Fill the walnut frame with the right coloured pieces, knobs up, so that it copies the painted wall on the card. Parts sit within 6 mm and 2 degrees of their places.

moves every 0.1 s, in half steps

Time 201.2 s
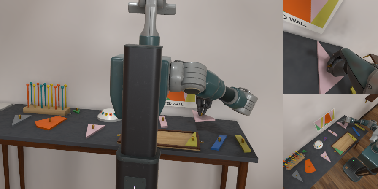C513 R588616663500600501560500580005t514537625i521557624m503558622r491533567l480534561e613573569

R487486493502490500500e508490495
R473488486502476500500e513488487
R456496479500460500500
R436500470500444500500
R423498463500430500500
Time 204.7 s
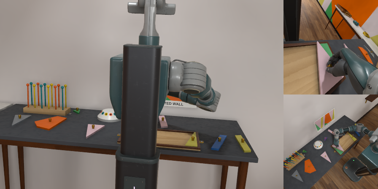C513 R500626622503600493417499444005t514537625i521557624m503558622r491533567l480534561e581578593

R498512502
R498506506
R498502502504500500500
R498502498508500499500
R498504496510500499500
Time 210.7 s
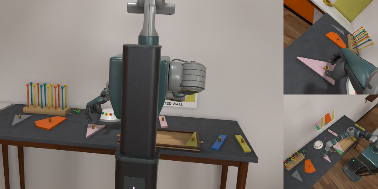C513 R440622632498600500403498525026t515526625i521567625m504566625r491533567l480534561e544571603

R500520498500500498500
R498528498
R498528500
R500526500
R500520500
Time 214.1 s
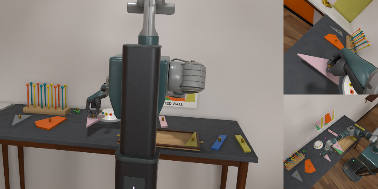C513 R441615632499600500403499525006t514537626i521558624m504558623r491533567l480534561e545568605

R555496490
R583500488
R603500483500500498500
R615500482e609496482
R617498480498502498500
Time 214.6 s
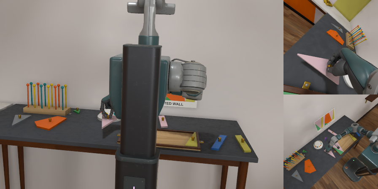C513 R460615629499600500403499525006t514537626i521558624m504558623r491533567l480534561e567568602

R619498482498502496500
R619500482
R619500482
R617500480498500498500e600486443
R617500482498500496500e594480439
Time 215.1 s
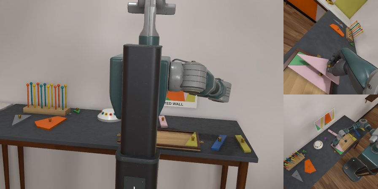C513 R495615624501600499404501527006t514537626i521558624m504558623r491533567l480534561e595567590

R617500482e590480432
R617500482
R617500482500502496500
R617500482
R615498482
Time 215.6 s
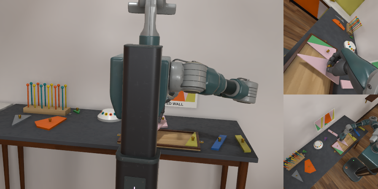C513 R527615619503600499404503528006t514537626i521558624m504558623r491533567l480534561e617562570

R615498482498500498500
R613500482498500496500
R599500485e535474429
R581504486e524478444
R556516492e513492463
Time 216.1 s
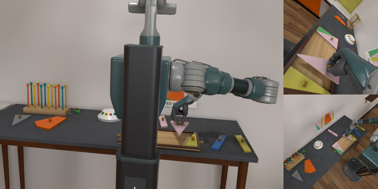C513 R555615615504600498404505528006t514537626i521558624m504558623r491533567l480534561e628556550

R532530496e507502479
R512530497
R502520498500502498500
R498510498
hold
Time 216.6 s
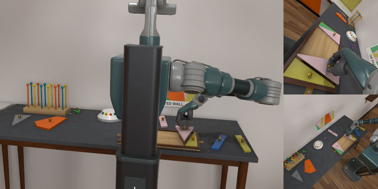C513 R560621615505600498404505528006t514537626i521558624m504558623r491533567l480534561e628557547

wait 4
R496496498
hold
R496498498
hold
hold
R500508500
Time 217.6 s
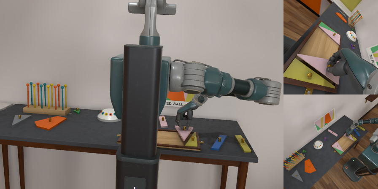C513 R559621615505600498404506528006t514537626i521558624m504558623r491533567l480534561e628557547

R502518500498500500500
R502522500
R500518500
R498516500
R498516500
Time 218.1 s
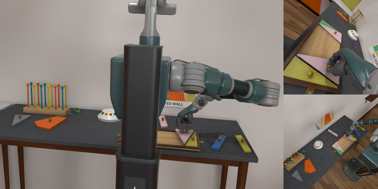C513 R560626615505600497404506528006t514537626i521558624m504558623r491533567l480534561e628559548

R500512500
R502506500
R504502502
R504500502
R502502502
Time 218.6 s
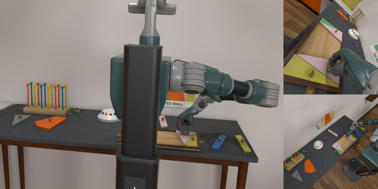C513 R561628615505600497404506528006t514537626i521558624m504558623r491533567l480534561e627559548

hold
hold
R498500498
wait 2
Rt504495500i499503500m500503500
Rt506497500m501503500
Rt508497500i499503500m501503500
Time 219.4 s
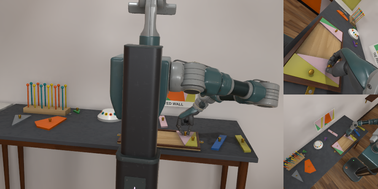C513 R561629616505600497404506528011t518534626i520560624m505560623r491533567l480534561e627560548

Rt502494500i500503500m501503500
Rt497494500i500503500m500504500
Rt495495499i501504500m499505501
Rt495496499i501505501m499503502
Rt497498499m499501501
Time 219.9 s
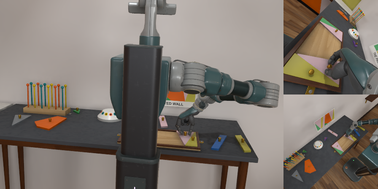C513 R561629616505600497404506528022t517528625i521565624m505566623r491533567l480534561e627560548

Ri500501501m499500501
hold
Rm500500501
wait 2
R498490498
R500476498500502500500
R508458497500508500500
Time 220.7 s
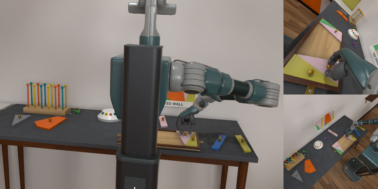C513 R561627616505600497404506529025t515526625i521567625m504566625r491533567l480534561e628559548

R522450494500516500500
R545462491500532502500
R571482487502550502500
R595496483502566502500
R609498482502576502500
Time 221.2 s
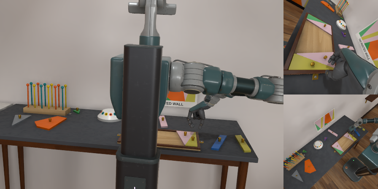C513 R576619613503600496420504560025t515526625i521567625m504566625r491533567l480534561e632551532

R615498482502582502500
R617500482502582500500
R617500480504582500500
R615500480504582500500
R613500480504580500500
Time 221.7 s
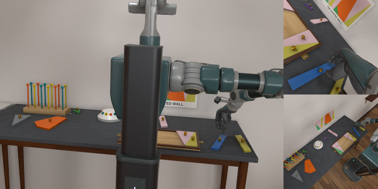C513 R608619608499600498482502598025t515526625i521567625m504566625r491533567l480534561e632540512

R607500483504578500500
R591502486502568498500
R571506487502552498500
R544514493502532498500
R522518494500518500500
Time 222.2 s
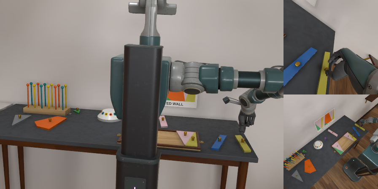C513 R630621605500600501534499594025t515526625i521567625m504566625r491533567l480534561e631537507

hold
hold
hold
R498510498502500498500
R498522498
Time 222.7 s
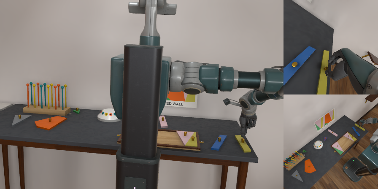C513 R631623605500600501537499593025t515526625i521567625m504566625r491533567l480534561e631538508

R498528496
R498528496
R498524496
R498516498
R498508500
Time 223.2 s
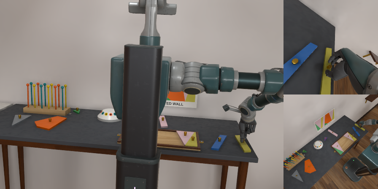C513 R631629604501600501537499593025t515526625i521567625m504566625r491533567l480534561e632540510

hold
hold
hold
Rt499506500i501497500m500496500
Ri501494499m500493498
Rt499506500i500494498m500493497
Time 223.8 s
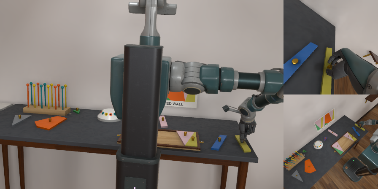C513 R631630605501600501537499593015t514531625i522562625m504561624r491533567l480534561e632540510

Rt500507500i500494498m500493497
Rt501507500i500495499m500494498
R498498498t501508499m500494498
Rt502511498i499496500m500494497
Rt502513497i499495499
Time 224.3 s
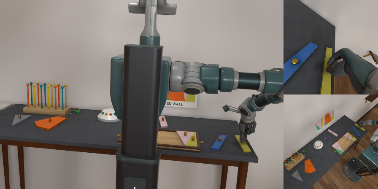C513 R631630605501600501537499593007t515536625i522557624m504558623r491533567l480534561e632540510

Ri499494498
Rt501512497i500493498m501494497
Rt500512497
hold
R498498498
R498490498
R498478498
R498454498
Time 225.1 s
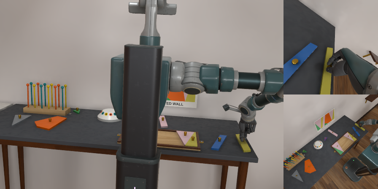C513 R631628605501600501537499593005t515536626i522555624m504558623r491533567l480534561e632539509

R498438498e496488474
R498438498e494492474
R496450498
R498472498
hold
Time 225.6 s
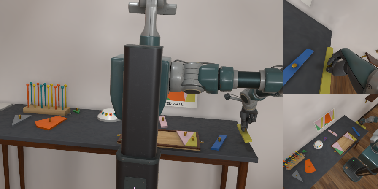C513 R631615604501600501537499593005t515536626i522555624m504557623r491533567l480534561e631537504

hold
hold
B500501500
B500505500
B500513500
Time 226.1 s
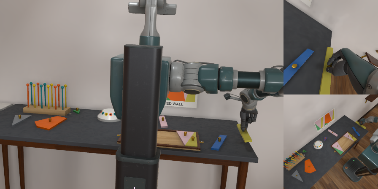C513 R630616605500600501537499593005t515536626i522555624m504557623r491533567l480534561e630537504

B499523500
R492496499500500498500 B499532500
B499541500
B500548500
B499555500
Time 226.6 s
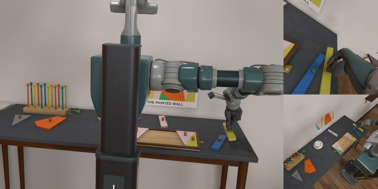C513 R610615607501600501537499593005t515536626i522555624m504557623r491533567l480534561e613537507

B499560500
B499565500
R498498498 B499568500
B499571500
B499572500
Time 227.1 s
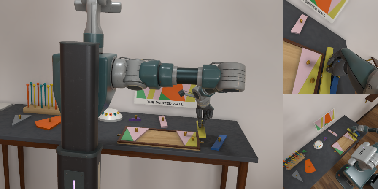C513 R575616612501600501538499593005t515536626i522555624m504557623r491533567l480534561e578537511

B499572500
B498570500
B498567500
B499563500
B499558500
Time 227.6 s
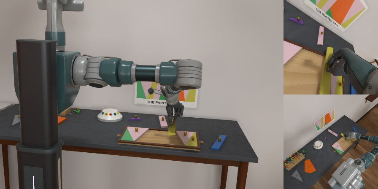C513 R539615616501600501538499593005t515536626i522555624m504557623r491533567l480534561e542537516

B499552500
B499544500
B500536500
B500528500
B500519500
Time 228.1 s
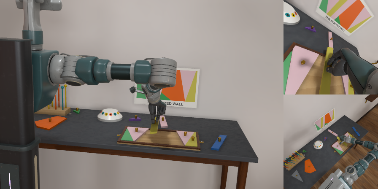C513 R519616619501600501538499593005t515536626i522555624m504557623r491533567l480534561e520537519

B500510500
hold
hold
hold
hold
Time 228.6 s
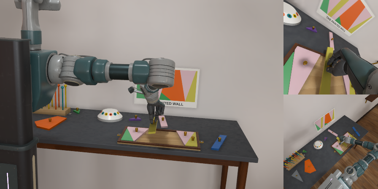C513 R518616619501600501538499593005t515536626i522555624m504557623r491533567l480534561e518537519

hold
hold
hold
hold
R494494496500504502500
R489492491500512502500
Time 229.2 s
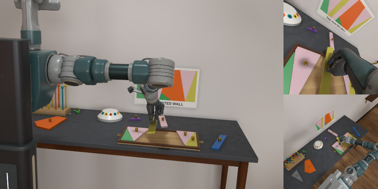C513 R518615619501600501538499592005t515536626i522555624m504557623r491533567l480534561e518537519

R479494483500524506500
R470502476503532510500
R470516478503532510500
R479528483500526506500
R487528491500514504500
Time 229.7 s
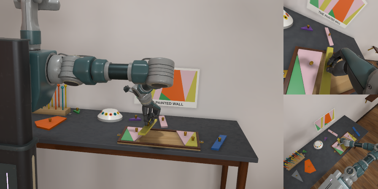C513 R512618615495600503559501580005t515536626i522555624m504557623r491533567l480534561e518537519

R494520496
R496510496
hold
hold
R498498500
R498500500
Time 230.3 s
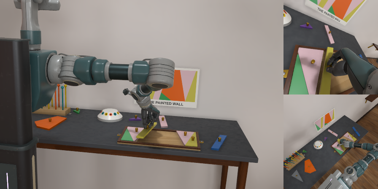C513 R511621614494600503561501579005t515536626i522555624m504557623r491533567l480534561e518537519

R496506500
R494512498
R494512498
R496510498
R498514498
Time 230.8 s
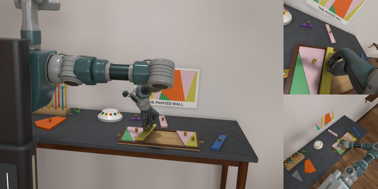C513 R510624614494600503561501579005t515536626i522555624m504557623r491533567l480534561e518538521

R498518498
R498512494
R497504492498500502500
R498502494496500500500
R498506500492500501500
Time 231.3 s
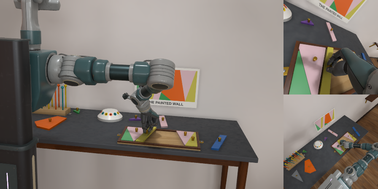C513 R510627613493600501561503579005t515536626i522555624m504557623r491533567l480534561e518539522

R496506502492500501500
R494504500492500501500
R492502503
R492500503
R494500502
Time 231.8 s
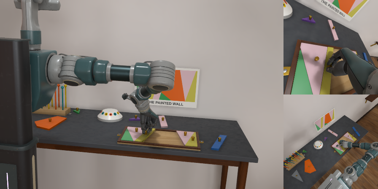C513 R509628614493600496561507579005t515536626i522555624m504557623r491533567l480534561e519540525

R498502500
hold
R498500498
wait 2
Rt502495500i499503500m500503500
Rt505497499m501503499
Rt506497499i499503500m501503499
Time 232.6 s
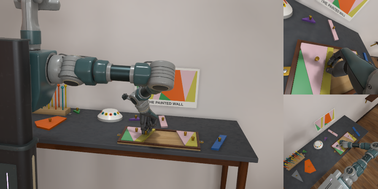C513 R509629614493600497561507579010t517534626i521557624m504560622r491533567l480534561e519541525

Rt502494500i500503500m501503500
Rt497491501i500503500m500504500
Rt495493500i500503500m499506502
Rt496497499i500505501m499504502
Rt498500499i500506501m500501501
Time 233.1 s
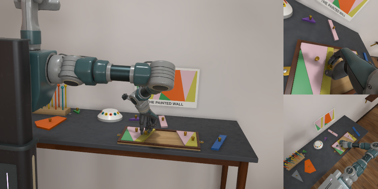C513 R509629614493600497561507579023t516525626i521561624m504566623r491533567l480534561e519541525

Ri500505501m500500501
hold
Rm500500501
Rm500500501
hold
Rt500501500
hold
R500498500
hold
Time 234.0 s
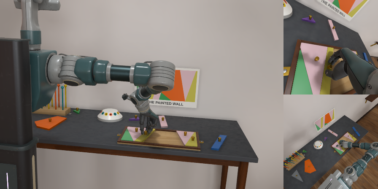C513 R510629614493600497561507579025t515526625i521567625m504566625r491533567l480534561e519541525

hold
hold
R498490498
R498478498
R500460506
R505450518500498500500
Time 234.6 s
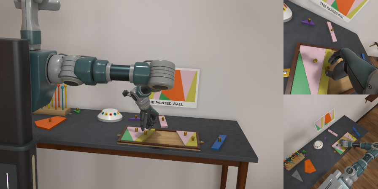C513 R510624615493600497561507579025t515526625i521567625m504566625r491533567l480534561e519540524

R515462541500494498500
R524480564502492498500
R532492588502490498500
R539496602502488496500
R542498609504486494500
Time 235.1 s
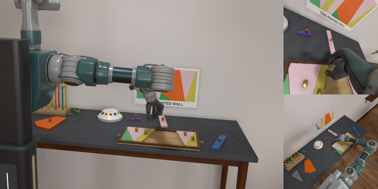C513 R519619636495600497553505584025t515526625i521567625m504566625r491533567l480534561e520545535

R544498611504486494500
R544498611504486496500e490524591
R544496611504486496500e483524595
R544494609506486494500e477524598
R539502600504488496500e471522596
